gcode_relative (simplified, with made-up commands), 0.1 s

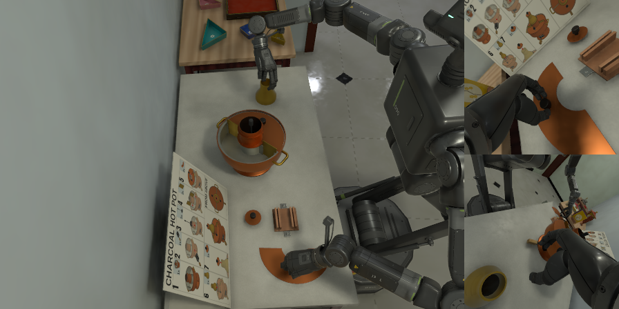R 437 -411 901, 12 12 -98, -38 92 7, 66, tips 15 6 124, 24 87 125, 6 88 125, -10 40 66, -22 39 60. L 396 308 751, 0 0 -100, -100 6 0, 27, tips 15 -26 124, 24 -67 126, 6 -68 125, -10 -40 65, -21 -39 59. Base. Camera 547 658 1932, 3 -57 -82, -100 3 -6

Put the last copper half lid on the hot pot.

T1 G91 G1 X0.0 Y0.0 Z0.0 A0.0 B0.0 C0.0 S66.4
T2 G91 G1 X0.0 Y0.0 Z0.0 A0.0 B0.0 C0.0 S18.3
T2 M100 (thumb) 0.0 -1.0 0.0
T2 M100 (index) 0.0 2.0 0.0
T2 M100 (middle) 0.0 1.7 0.0
